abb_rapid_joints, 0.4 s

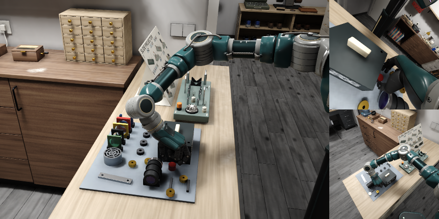R joints 81 61 -103 77 122 -89 -125, 450 -330 48, 1 0 -100, -71 71 0, 36, tips 15 21 125, 24 72 126, 6 72 125, -10 40 66, -22 39 60. Torso joints 771. Base. Camera 969 303 695, -53 -69 -49, -80 60 2
MoveAbsJ [81.2,61.3,-102.8,76.9,122.1,-88.7,-125.5], vmax, fine, tool0;
g_MoveTo 35.7;
Set_thumb [15.3,21.2,124.7];
Set_index [23.8,71.7,125.8];
Set_middle [6.1,72.0,125.5];
Set_ring [-10.1,40.3,65.8];
Set_little [-21.5,38.9,59.9];
Set_torso [771.4];
Set_base [0.0,0.0,0.0];

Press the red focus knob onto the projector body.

MoveAbsJ [80.0,60.3,-104.4,75.3,122.5,-86.7,-127.3], vmax, fine, tool0;
g_MoveTo 35.4;
Set_thumb [15.4,21.3,124.7];
Set_index [23.7,71.9,126.1];
Set_middle [6.0,71.5,125.6];
Set_ring [-10.2,40.5,66.2];
Set_little [-21.3,38.9,60.0];
